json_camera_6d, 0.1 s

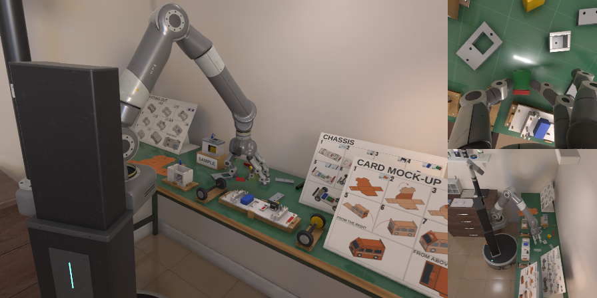R 77 106 1155, 1 88 47, 94 15 -30, 32, tips 0 -30 175, 30 102 172, 0 25 178, -30 103 173. Base. Camera 539, 7 -94 -33
{"arm": {"position": [0.077, 0.106, 1.155], "rotation": [0.334, -0.443, 0.832, 0.942, 0.151, -0.299], "gripper": 0.032, "thumb": [0.000, -0.030, 0.175], "index": [0.030, 0.102, 0.172], "middle": [0.000, 0.025, 0.178], "ring": [-0.030, 0.103, 0.173]}, "base": [0.000, 0.000, 0.000]}

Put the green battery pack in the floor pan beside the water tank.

{"arm": {"position": [0.083, 0.092, 1.134], "rotation": [0.238, -0.475, 0.847, 0.970, 0.076, -0.230], "gripper": 0.017, "thumb": [0.000, -0.027, 0.174], "index": [0.030, 0.102, 0.173], "middle": [0.000, 0.019, 0.176], "ring": [-0.030, 0.102, 0.173]}, "base": [0.000, 0.000, 0.000]}
